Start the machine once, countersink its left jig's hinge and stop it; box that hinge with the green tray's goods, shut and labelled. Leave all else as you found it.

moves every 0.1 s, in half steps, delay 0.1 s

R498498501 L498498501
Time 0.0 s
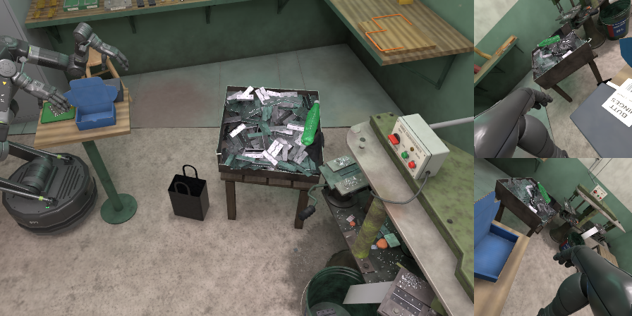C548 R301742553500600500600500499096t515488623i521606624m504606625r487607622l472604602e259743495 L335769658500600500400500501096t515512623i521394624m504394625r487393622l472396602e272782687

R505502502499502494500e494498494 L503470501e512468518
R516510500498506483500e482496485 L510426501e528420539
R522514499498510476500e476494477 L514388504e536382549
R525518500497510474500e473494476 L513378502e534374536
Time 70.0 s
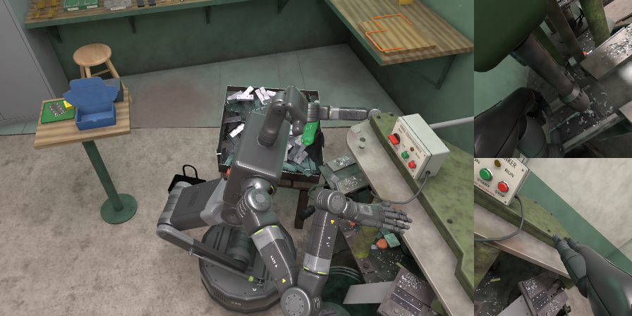C548 R600756411534594497594466495030t556604574i527643597m505653602r483642602l460622585e535764354 L659831547502600495458505591012t517473606i518435607m506456574r490459566l479461559e576791590

L496496500t500499500i500501500m500500501r499500500l499500500
Lt500498500i500501500m500500501l499500500
Lt500501501i499496502r500500501l500500501
hold
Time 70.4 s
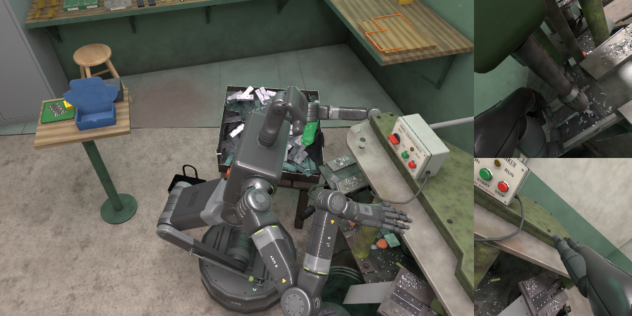C548 R600756411534594497594466495030t556604574i527643597m505653602r483642602l460622585e535764354 L659831547502600495458505591009t517470606i518436608m506456574r490460566l478461560e576791590

hold
L499506498i500499500
L499512498
L499518498
L500516500
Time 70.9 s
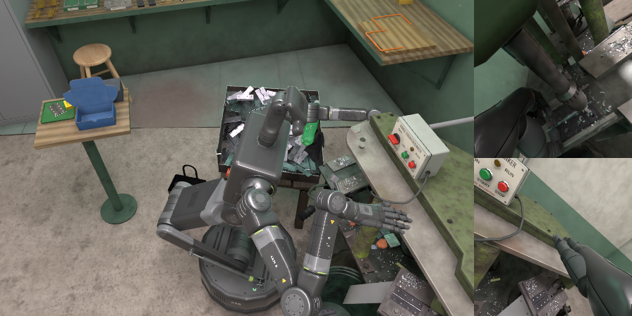C548 R600756411534594497594466495030t556604574i527643597m505653602r483642602l460622585e535764354 L659833547502600495458505591010t517471606i518435608m506456574r490460566l478461560e576792590

L499512498
hold
hold
Lt500501501
hold
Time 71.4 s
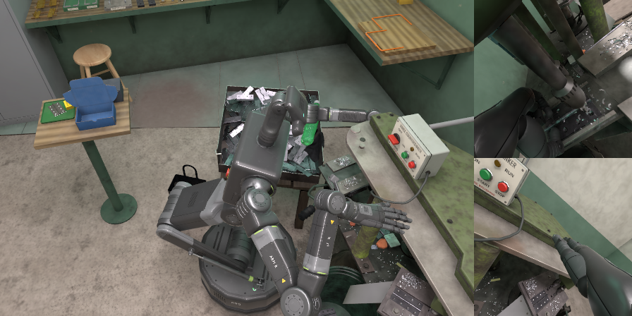C548 R600756411534594498594466495030t556604574i527643597m505653602r483642602l460622585e535765354 L659835547502600496458505591010t518471606i518435608m506456574r490460566l478461560e576792589

Lt500495500i500505500
hold
Li501505500
Li501505500
L497502499i501505500
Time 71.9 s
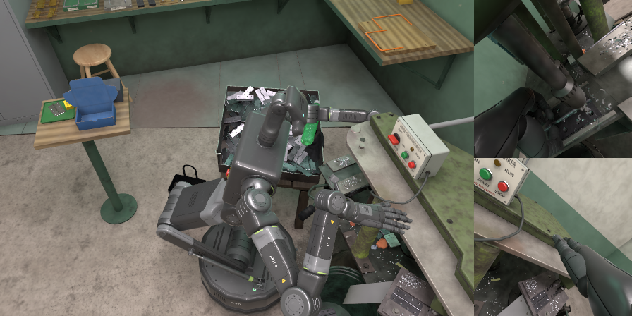C548 R600756411534594498594466495030t556604574i527643597m505653602r483642602l460622585e535765354 L659835547502600496458505591003t517466606i518440608m506456574r490460566l478461560e576792589

Lt500498500i500505500
Lt500497500i500505500
Lt500497500i500501500
L497502499t500496500i500499500
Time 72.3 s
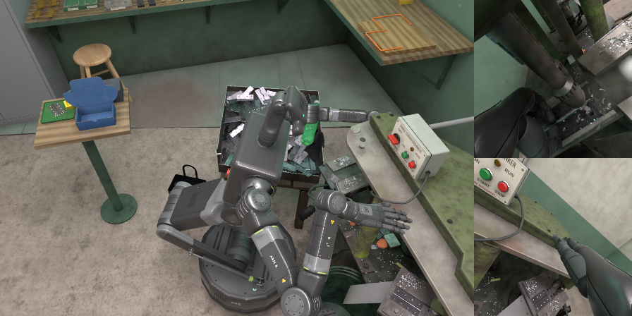C548 R600756411534594498594466495030t556604574i527643597m505653602r483642602l460622585e535764354 L659835547502600495458505591000t517464607i519446608m506456574r490460566l478461560e576792589

Lt500499499i500502499
Lt501497498i501506497m500500497r500500498l501500498
L497504499t501494496i502509495r500500497
Lt501492496i502509495m500500497r500500497l501500497
Lm500500497r500500497
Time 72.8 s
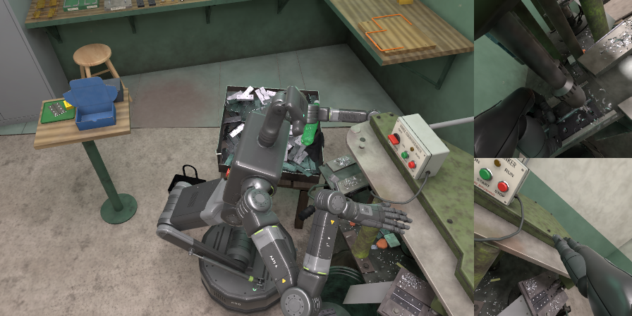C548 R600756411534594498594466495030t556604574i527643597m505653602r483642602l460622585e535764354 L659835547502600495458505591000t518464606i520447608m506456571r490460563l479461557e576793589

Lm500500497r500500497l501500497
L497504499m500500497r500500497
Lm500500497r500500497l500500498
Lm500500497r500499497l500500498
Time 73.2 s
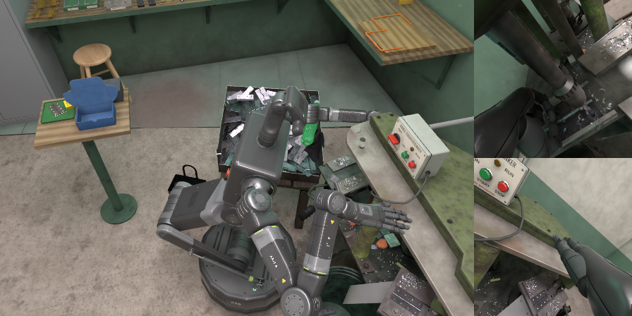C548 R600756411534594498594466495030t556604574i527643597m505653602r483642602l460622585e535764354 L659835547502600495458505591000t518464606i521447608m506456567r490460560l479461554e576793589

hold
Lm500500497r500499498l500499498
hold
hold
L501502502t501492496m500499499r500499499l500499499
